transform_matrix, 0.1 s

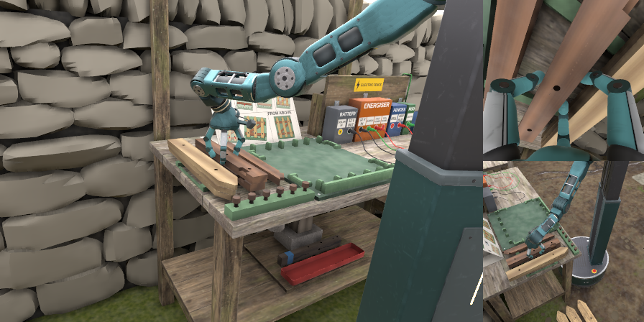R 435 361 44, 0 0 -100, -43 90 0, 62, tips 0 -43 152, 33 19 152, -33 19 152. Base. Camera -528 431 388, 93 -13 -35, -11 -99 6
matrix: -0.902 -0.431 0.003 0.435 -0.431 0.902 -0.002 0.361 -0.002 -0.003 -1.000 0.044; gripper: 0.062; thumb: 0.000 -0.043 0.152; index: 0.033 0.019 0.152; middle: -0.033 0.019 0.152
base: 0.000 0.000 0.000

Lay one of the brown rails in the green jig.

matrix: -0.920 -0.392 -0.003 0.439 -0.392 0.920 0.005 0.361 0.001 0.005 -1.000 0.050; gripper: 0.047; thumb: 0.000 -0.031 0.150; index: 0.026 0.013 0.150; middle: -0.024 0.014 0.150
